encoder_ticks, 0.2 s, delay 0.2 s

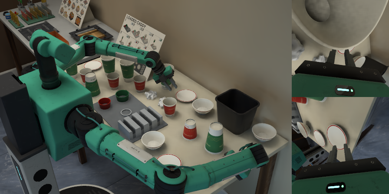R joints 97 86 -106 77 -53 100 -27, 437 -607 72, -20 60 -78, 23 -74 -63, 22. L joints 89 21 -95 82 80 -54 107, 725 -20 68, 36 -39 -85, 57 -63 53, 27. Torso joints 532. Camera -393 -1207 1191, 50 64 -59, 77 -64 -5
3149,3027,844,2919,1443,3185,1739,22,3060,2287,966,2981,2963,1438,3260,27,532

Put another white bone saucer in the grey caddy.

3150,3027,844,2919,1443,3185,1739,22,3055,2284,966,2976,2961,1440,3258,27,532
